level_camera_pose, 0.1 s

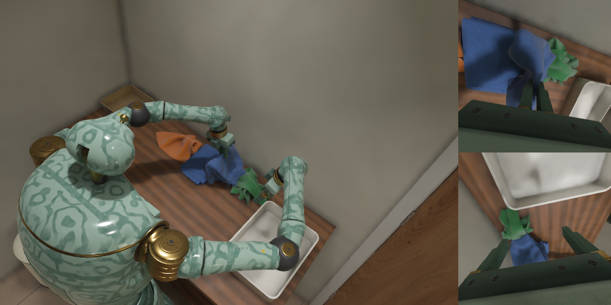R 244 1034 731, -27 94 21, -61 0 -79, 108. L 91 1084 939, 25 97 -7, 77 -24 -59, 9. Base. Camera 1249, 8 75 66, 99 -10 0
R561758433473594521439500421108 L523771485525597493577476441009 B500500500

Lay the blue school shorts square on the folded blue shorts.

L519772487525596491577475441005
